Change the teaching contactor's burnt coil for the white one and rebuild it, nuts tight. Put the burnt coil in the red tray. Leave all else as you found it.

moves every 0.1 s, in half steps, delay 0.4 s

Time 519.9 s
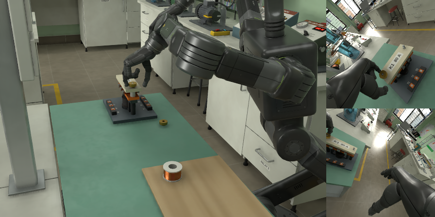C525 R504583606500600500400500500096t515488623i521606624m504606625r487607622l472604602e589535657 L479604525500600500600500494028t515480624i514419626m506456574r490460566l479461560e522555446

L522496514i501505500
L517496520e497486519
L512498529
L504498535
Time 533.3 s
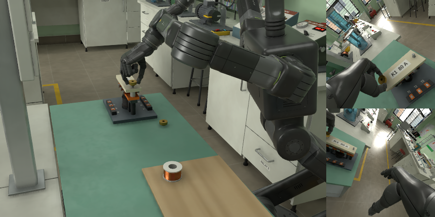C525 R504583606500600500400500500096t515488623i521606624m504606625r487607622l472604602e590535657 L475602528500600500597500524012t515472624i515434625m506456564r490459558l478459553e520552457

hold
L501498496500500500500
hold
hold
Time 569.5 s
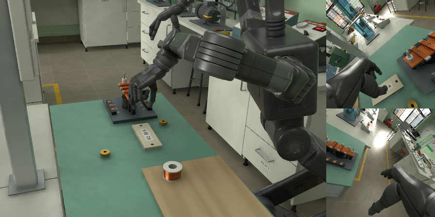C525 R504583606500600500400500500096t515488623i521606624m504606625r487607622l472604602e589535657 L484608506500600500596500527020t514478625i515429626m506456574r490460566l479461560e531549437

L465492602500512500500t500502500e465502592
L463496603502512501500t500501500e471506591
L465498605502514501500r499500500l500499500e477508594
L466498600502514501500
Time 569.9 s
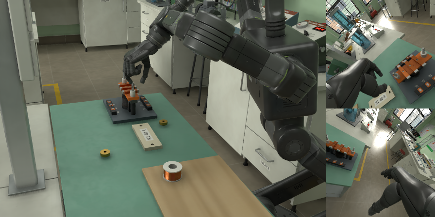C525 R504583606500600500400500500096t515488623i521606624m504606625r487607622l472604602e590535657 L478598522500600500598500520014t515474624i515433625m507456574r490460566l479461560e527545448

L468496594502512501500
L477498573502508501500
L483498547502506501500
L491498519
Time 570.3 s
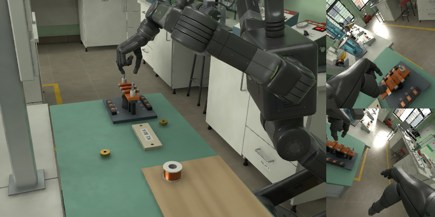C525 R504583606500600500400500500096t515488623i521606624m504606625r487607622l472604602e589535657 L470598544501600500599499510016t515475624i515432625m506456574r490460566l479461560e520545469

hold
hold
L503498497
hold
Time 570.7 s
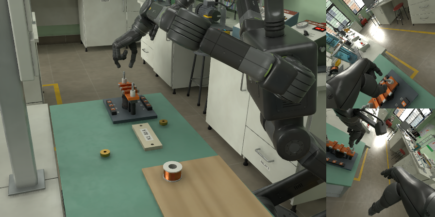C525 R504583606500600500400500500096t515488623i521606624m504606625r487607622l472604602e590535657 L465598558501600500600499505016t515475624i515432625m506456574r490460566l478461560e518549484

hold
L503512497
L503528497
L500550497e493516502
L501562498t500497500i500503500
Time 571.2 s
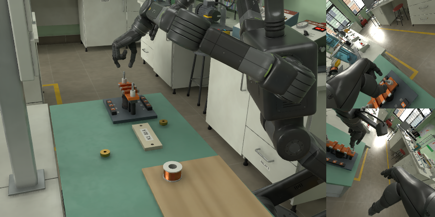C525 R504583606500600500400500500096t515488623i521606624m504606625r487607622l472604602e590535657 L465598559501600500600499505016t515475624i515432625m506456574r490460566l478461560e518549484

L503552500t500495500i500505500
L501530498t500495500i500505500
L503512497t500495500i500505500
Lt500496500i500506500
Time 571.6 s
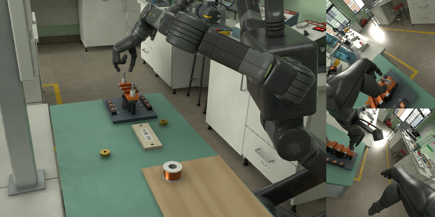C525 R504583606500600500400500500096t515488623i521606624m504606625r487607622l472604602e590535657 L465604558500600500600500505016t515475624i515432625m506456574r490460566l478461560e517551484

Lt500496500i500506500
Lt500496500i500501500
Lt500498500i501504499
Lt501494498i502509497m500500499r500500499l501500499
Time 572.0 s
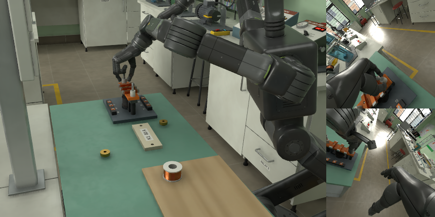C525 R504583606500600500400500500096t515488623i521606624m504606625r487607622l472604602e590535657 L465612558501600500600499505009t515470624i515437626m507456574r490460566l478461560e516555484

Lt501489496i502514495m500500497r500500497l501500497
Lt501488496i502515495
Lm500500497r500500497l501500497
L503488500m500500497r500500497l501500498
L503474500m500500497l501500498
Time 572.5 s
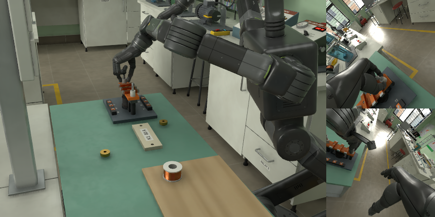C525 R504583606500600500400500500096t515488623i521606624m504606625r487607622l472604602e590535657 L465612558500600500600500505004t515467624i516439626m507456573r490460566l479461559e516555484

L503456500m500500497r500500497l500500498
L504440498
L504438498t502490497i502512496m500500497r500499497l500500498
L503448497t502489497i502513496m500500497l500499498
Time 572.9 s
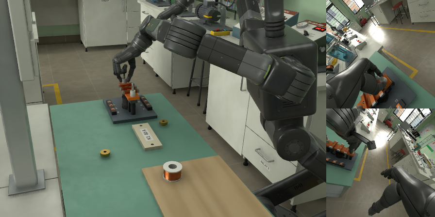C525 R504583606500600500400500500096t515488623i521606624m504606625r487607622l472604602e590535657 L465612558501600500600499505004t515467624i516440626m507456570r490460562l479461556e516554484

L501466498t502490497i502512496m500500497r500499498l500499498
Lt501494498i501508498m500500497r500499498
Lt500495498i501506498m500500499r500498499l500499499
Lm500500501r500499500l500499500
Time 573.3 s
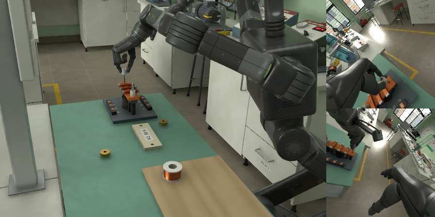C525 R504583606500600500400500500096t515488623i521606624m504606625r487607622l472604602e590535657 L465601558500600500600500505004t515467624i516440626m507456567r490460559l479460554e517550484

Lr500499501l500500501
hold
hold
L489496488499496502500e502498501
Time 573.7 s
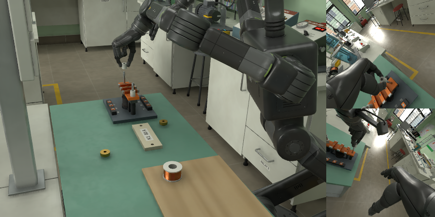C525 R504583606500600500400500500096t515488623i521606624m504606625r487607622l472604602e590535657 L465597559501600500600499505005t515468624i516441626m507456564r490458557l478459552e518549485

L472496478499492502500e503498500
L446498461500488500500e496508502
L427504447500482500500e490522502
L418520439502480501500e486528504
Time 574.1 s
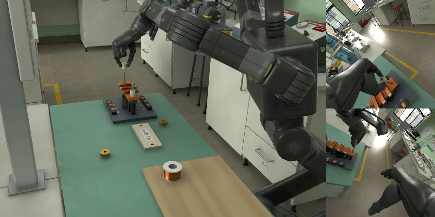C525 R504583606500600500400500500096t515488623i521606624m504606625r487607622l472604602e590535657 L464597558500600500600500505005t515468624i516440625m507456565r490458558l478459553e518549485

L421544442502480501500t501493498m500500501r500501501e485536508
L431562451502484501500t501492498i501508498l501500500
L442578457499486502500t501490498i501509498m500500499r500500499l501499499
L446586461499486502500i502511497e482572511
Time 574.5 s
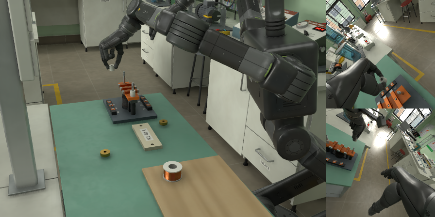C525 R504583606500600500400500500096t515488623i521606624m504606625r487607622l472604602e589535657 L449599548500600500599500517005t515468624i516440625m507456565r490458558l478459553e516553484

L449586464500488503500t501489497i502512496m500499498e480590511
L461588472502490501500t501487496i502513495r499499498l500500499e486590509
L476578479e491574508
L491554489499496502500m500500499e496552507
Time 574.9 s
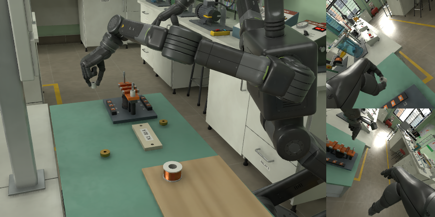C525 R504583606500600500400500500096t515488623i521606624m504606625r487607622l472604602e590535657 L436614539500600500596500528004t515467624i516440626m507456565r490458557l479458552e513564486

L498532496t501489497i502511497e502532504
L503512500t501493498i501507498
Lt501495498i501506498m500501501r500500501l500500501
Lm500501502
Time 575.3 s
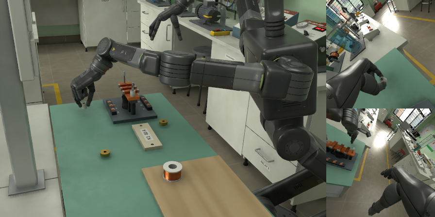C525 R504583606500600500400500500096t515488623i521606624m504606625r487607622l472604602e590535657 L430630535501600500595499532004t515467624i516441625m507455564r490457556l478458551e511577487

Lr500501502l501501502
Lm499500502
L501498498t500497499i500503499m499500500l501500500
Lt500500501i500500501m500500499r500499499l500499499
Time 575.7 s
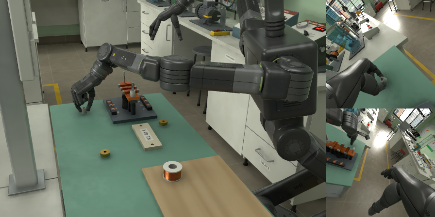C525 R504583606500600500400500500096t515488623i521606624m504606625r487607622l472604602e590535657 L430633535500600500594500533005t516468624i516441626m507455563r490457556l478458551e511581488

Lt500501500i500499500
Lt500502500i500499500l499500499
Lt500502499i500498499
Lt500503500i499497500
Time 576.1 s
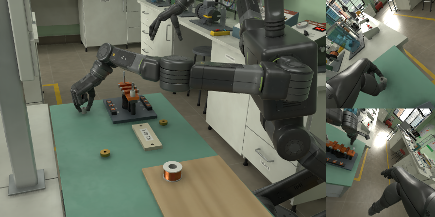C525 R504583606500600500400500500096t515488623i521606624m504606625r487607622l472604602e590535657 L429633535500600500594500533005t516468624i516440625m506456565r490458558l479459553e511581488

L503490497t500505500i499492500m500501503r500500502l501500501
L504474498m500503504r500503504l502502503
L514452496500502500500m500500507r500503504l501502505
L532428494500506500500i500499500m500500505r500501502l500501503
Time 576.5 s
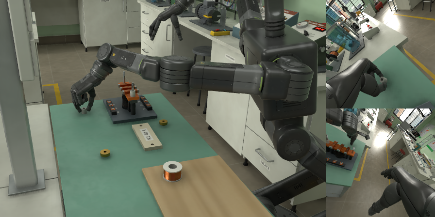C525 R504583606500600500400500500096t515488623i521606624m504606625r487607622l472604602e590535657 L429633535500600500594500533009t515471624i516438625m507456564r490457557l477459552e511581488

L550412491502510501500r500500502l500500502
L563408489500512500500m499500502r500500502l501500502
L570412487501512498500m499500502l501500502e510450440
L574414488501512498500r500500502e513450445
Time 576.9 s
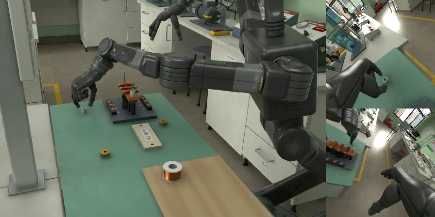C525 R504583606500600500400500500096t515488623i521606624m504606625r487607622l472604602e590535657 L432624534500600499595500532016t515475624i515431626m507457570r490460561l478461556e511577484

L583426487500514497500m500499502r500500502l500500502e516456445
L594444486500518497500r500500502e517466441
L601466482498518499500r500500502
L604484481500518500500
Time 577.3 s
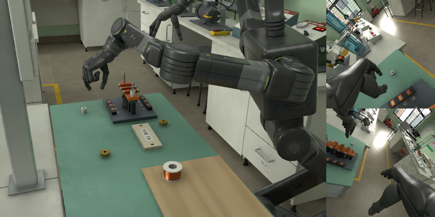C525 R504583606500600500400500500096t515488623i521606624m504606625r487607622l472604602e590535657 L444608533499600500597501524016t515475624i515431626m506457572r490460563l479461557e512569473

L591492487501516498500
L566498488500512497500
L539498494500508497500
hold
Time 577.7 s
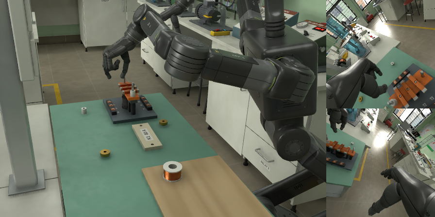C525 R504583606500600500400500500096t515488623i521606624m504606625r487607622l472604602e590535657 L463598530499600500599501513017t515475624i515431626m506457574r490460566l478461559e515562460

hold
L503498497
hold
L503498497
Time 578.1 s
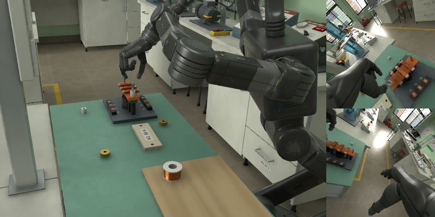C525 R504583606500600500400500500096t515488623i521606624m504606625r487607622l472604602e590535657 L475598528499600500600501505017t515475624i515431626m506457574r490460566l478461559e518562452

hold
hold
L501512498
L501530498
L501550498e497520495
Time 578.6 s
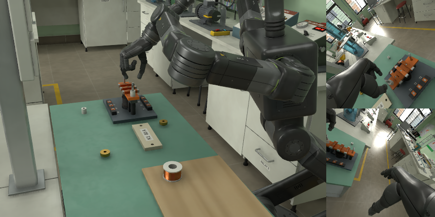C525 R504583606500600500400500500096t515488623i521606624m504606625r487607622l472604602e590535657 L475598528500600500600500505017t515475624i515431626m506457574r490460566l478461559e518562452

L501562498t500499501i500504500
L504552498t500496501i500506500
L504534498t500496500i501506499
L501512498t500494500i501507500
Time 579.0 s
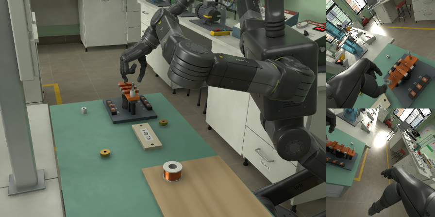C525 R504583606500600500400500500096t515488623i521606624m504606625r487607622l472604602e590535657 L475604528500600500600500505017t515475624i515431626m506457574r490460566l478461559e517564452

Lt500494500i501506500
hold
Lt500495500i500500499
Lt500496498i500506498
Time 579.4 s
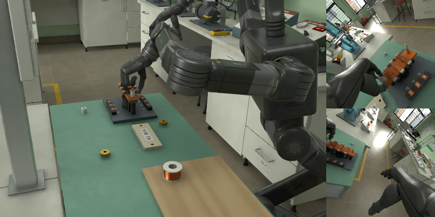C525 R504583606500600500400500500096t515488623i521606624m504606625r487607622l472604602e590535657 L475612528500600500600500505010t515472625i516437625m506456574r490460566l478461559e517568451

Lt500492497i501511497m500500498r500500498l501500498
Lt501488495i502516495m500500497r500500497
Lm500500497l501500497
Lt501489497i502512496m500500497r500500497
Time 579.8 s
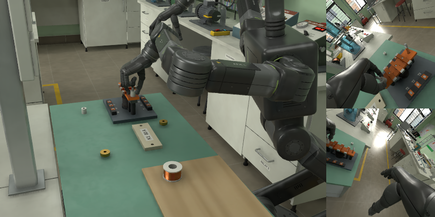C525 R504583606500600500400500500096t515488623i521606624m504606625r487607622l472604602e590535657 L475612528500600500600500505005t515468625i516439626m506456574r490460566l478461559e517568451

L504488498t501491498i502510497m500500497r500500497l501500498
L504474498t501490497i502511496m500500497l500500498
L503456500t501489497i502513496m500500497r500500497l500500498
L503442500t500490497i501511496m500500497l500500498
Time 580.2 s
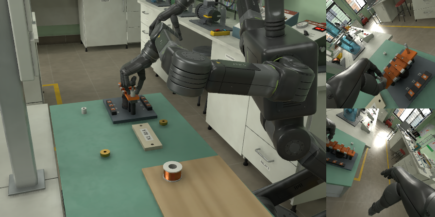C525 R504583606500600500400500500096t515488623i521606624m504606625r487607622l472604602e590535657 L475612528500600500600500505004t515467624i516441626m506456571r490460563l479461557e517568451

L503438497t500494499i501508498m500500497r500499497l500499498
L503448497t500495499i501507498m500500497
L503468497r500498499l500499499
L501484498m500499500l500499500e503486503
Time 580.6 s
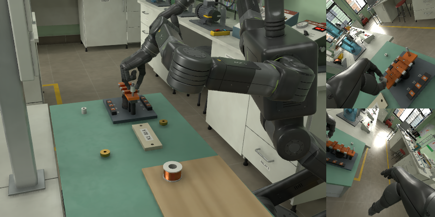C525 R504583606500600500400500500096t515488623i521606624m504606625r487607622l472604602e590535657 L475604528500600500600500505004t515467624i516440626m506456567r490460559l479461554e517565452

Lt501493498m500500501
hold
hold
hold
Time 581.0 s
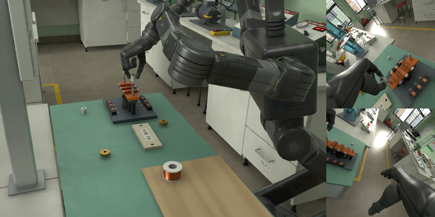C525 R504583606500600500400500500096t515488623i521606624m504606625r487607622l472604602e590535657 L475597528500600500600500505005t515468625i516441626m506456565r490459558l478459552e518562452

L503498481500498500500
L504498461500496500500
L505500433500492500500
L508504412500490500500
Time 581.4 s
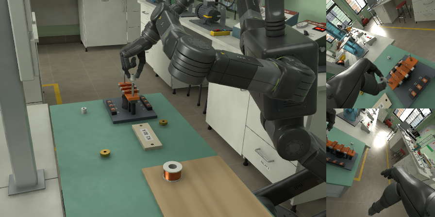C525 R504583606500600500400500500096t515488623i521606624m504606625r487607622l472604602e590535657 L475597528500600500600500505005t515468624i516441626m507456565r490458558l478459553e518561452

L507516397500488500500
L508528396500488500500e543520420
L509540399500488500500
L507546403500488500500
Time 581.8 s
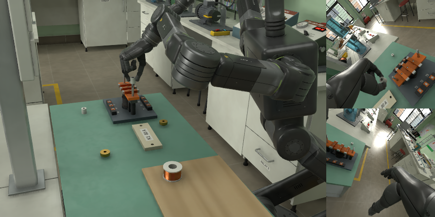C525 R504583606500600500400500500096t515488623i521606624m504606625r487607622l472604602e590535657 L476597519500600500600500509005t515468624i516441626m507456565r490458558l478459553e520561447

L507550403498488499500
L507550403498490499500
L509550404500490500500e561530439
L508550406500488500500e562524448
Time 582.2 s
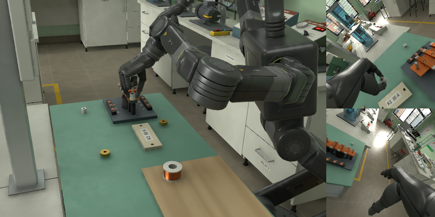C525 R504583606500600500400500500096t515488623i521606624m504606625r487607622l472604602e590536657 L477604497500600500598500517005t515468624i516441626m507456565r490458558l478459553e529566430

L507550403500488500500
L508552409500488500500
L507556431499490502500i501507498r500500501
L504558456
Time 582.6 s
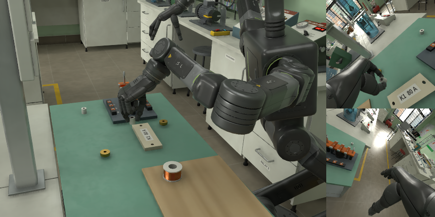C525 R504583606500600500400500500096t515488623i521606624m504606625r487607622l472604602e590536657 L478615477500600500597500525005t515468624i516441626m507456565r490458558l478459553e540574416

L503546479
L502528494
L502512501
hold
